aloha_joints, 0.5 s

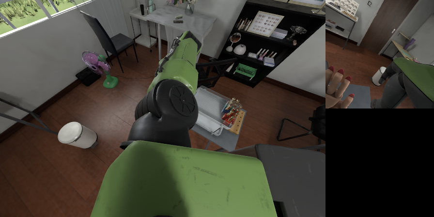R joints -57 78 30 88 47, 136 -661 994, 12 10 -99, 77 62 16, 25, tips 15 19 124, 15 75 125, 6 43 74, -10 40 66. Torso joints 819. Base. Head -82 60. Camera 60 -66 1557, 7 -49 -87, -99 -14 0
[-0.999, 1.356, 0.522, 1.527, 0.824, 0.26, 0.015, 0.019, 0.124, 0.015, 0.075, 0.125, 0.006, 0.043, 0.074, -0.010, 0.040, 0.066, 0.819, 0.000, 0.000, 0.000, -1.427, 1.056]

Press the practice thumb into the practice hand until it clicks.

[-0.990, 1.363, 0.508, 1.523, 0.823, 0.26, 0.015, 0.019, 0.125, 0.015, 0.075, 0.126, 0.006, 0.043, 0.073, -0.010, 0.040, 0.066, 0.819, 0.000, 0.000, 0.000, -1.424, 1.055]
